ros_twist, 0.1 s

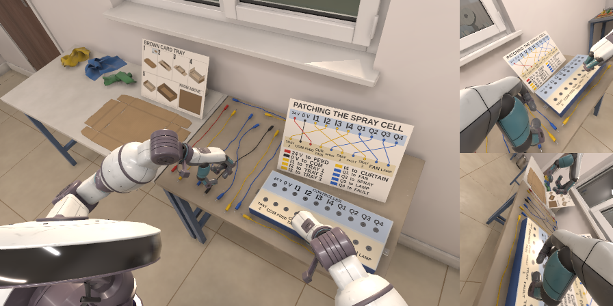R 582 -189 119, 36 -16 -92, 39 92 -1, 10, tips 24 36 133, 26 80 135, 8 54 93. L 568 149 202, -8 -15 -99, -93 36 2, 8, tips 24 -38 133, 26 -79 135, 9 -54 92. Base. Camera 165 -299 1084, 46 43 -78, 54 -83 -14

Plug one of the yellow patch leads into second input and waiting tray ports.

right_twist: {linear: {x: -0.038, y: -0.096, z: -0.100}, angular: {x: -0.01, y: 0.03, z: 0.02}}
right_gripper: {position: 0.010}
right_thumb: {thumb_x: 0.000, thumb_y: 0.000, thumb_z: 0.000}
right_index: {index_x: 0.000, index_y: 0.000, index_z: 0.000}
right_middle: {middle_x: 0.000, middle_y: 0.000, middle_z: 0.000}
left_twist: {linear: {x: 0.077, y: -0.216, z: 0.001}, angular: {x: -0.10, y: 0.02, z: -0.20}}
left_gripper: {position: 0.010}
left_thumb: {thumb_x: 0.000, thumb_y: 0.000, thumb_z: 0.000}
left_index: {index_x: 0.000, index_y: 0.000, index_z: 0.000}
left_middle: {middle_x: 0.000, middle_y: 0.000, middle_z: 0.000}
cmd_vel: {linear: {x: 0.000, y: 0.000}, angular: {z: 0.00}}
